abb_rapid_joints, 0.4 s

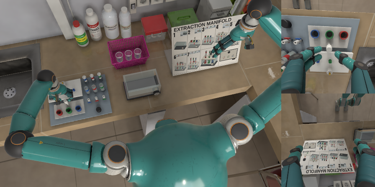R joints 131 94 -72 103 121 -116 -44, 386 -334 386, 0 1 -100, 0 100 1, 126, tips 0 -75 146, 12 74 147, -12 74 147. L joints 103 98 -94 99 -77 74 110, 456 456 107, 0 0 -100, 1 100 0, 32, tips 0 25 146, 12 -23 147, -12 -23 147. Torso joints 434. Base. Camera -47 169 1156, 38 -10 -92, -23 -97 1
T_ROB_R: MoveAbsJ [130.8,93.7,-71.9,102.7,121.2,-115.8,-44.0], vmax, fine, tool0;
T_ROB_R: g_MoveTo 126.1;
T_ROB_R: Set_thumb [0.0,-74.9,145.6];
T_ROB_R: Set_index [11.5,73.6,146.7];
T_ROB_R: Set_middle [-11.5,73.6,146.7];
T_ROB_L: MoveAbsJ [103.0,98.5,-94.1,99.4,-77.0,74.2,110.2], vmax, fine, tool0;
T_ROB_L: g_MoveTo 31.6;
T_ROB_L: Set_thumb [0.0,25.2,145.6];
T_ROB_L: Set_index [11.5,-23.5,146.8];
T_ROB_L: Set_middle [-11.5,-23.5,146.8];
Set_torso [433.9];
Set_base [0.0,0.0,0.0];

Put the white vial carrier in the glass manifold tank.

T_ROB_L: MoveAbsJ [100.4,97.6,-94.9,98.5,-77.3,71.4,110.0], vmax, fine, tool0;
T_ROB_L: g_MoveTo 32.0;
T_ROB_L: Set_thumb [0.0,25.4,146.0];
T_ROB_L: Set_index [11.5,-23.8,146.9];
T_ROB_L: Set_middle [-11.5,-23.8,146.9];
Set_base [-0.2,0.3,0.0];
